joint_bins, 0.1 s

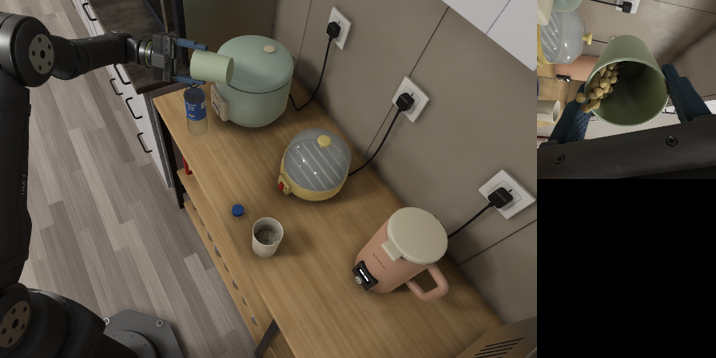R joints -8 60 63 -88 98 7, 684 -128 267, 1 -100 5, 43 5 90, 74. Camera 12 -412 891, 53 5 -84, 25 -96 10

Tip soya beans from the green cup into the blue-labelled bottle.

128 127 131 128 128 152 159
